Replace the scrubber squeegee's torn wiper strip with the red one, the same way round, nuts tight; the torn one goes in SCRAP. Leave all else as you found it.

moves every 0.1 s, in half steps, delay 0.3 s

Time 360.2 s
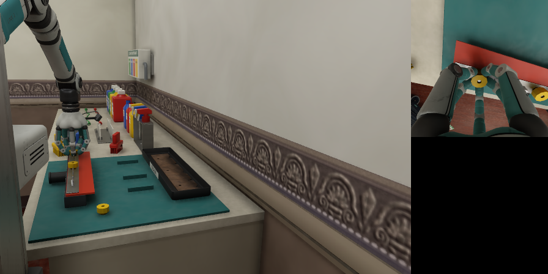C513 R378581536500600499456499410024t500480646i518493646m512515646r487517646l480495646e388459453

R501496497500606500500t500524485m479473475
R502496499500606500500
R502496499500606500500
R502496499500606500500i469513476l534507476
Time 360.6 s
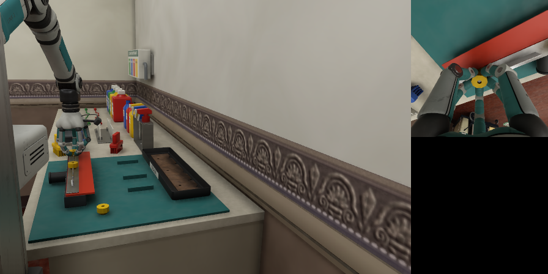C513 R378581536500600500406500466024t500481646i518493646m512515646r488517645l481495646e388459453

R502496499500606500500
R502496499500604500500
R502496499500604500500
R502496499500606500500
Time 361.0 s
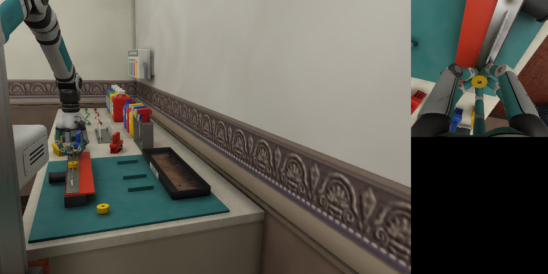C513 R378581536500600500406500533024t500481646i518493646m512515646r488517645l481495646e388459453

R504496499500606500500
R504496499500606500500
R504496499500606500500i469514476r520473477l534506476
R504496499500606500500
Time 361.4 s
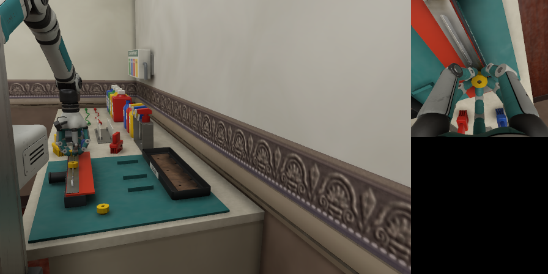C513 R378581536500600500455500589024t500481646i518493646m512515646r488517645l481495646e388459453

R504496499500606500500
R504496499500606500500
R504496499500606500500
R504496499500604500500
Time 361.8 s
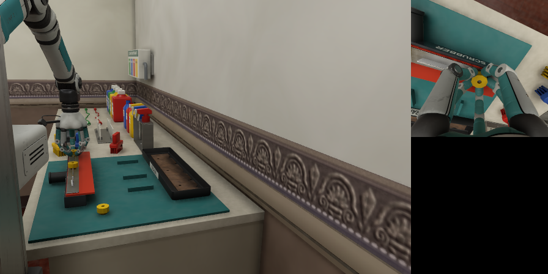C513 R378581536500600500531500595024t500481646i519493646m512515646r488516645l481495646e388459453

R504496499500590500500
R504496499500550500500i470516475m477474474r519473477l534504475
R504496499500516500500
Ri470519475m474476474r516472478l534501476
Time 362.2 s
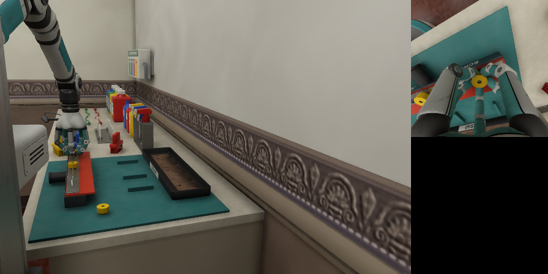C513 R378581536500600500591500542023t500481646i518491646m514514646r490517645l481496646e388459453

R502496499500502500500
Ri470520475r515472478l535500476
hold
R504496499500518500500
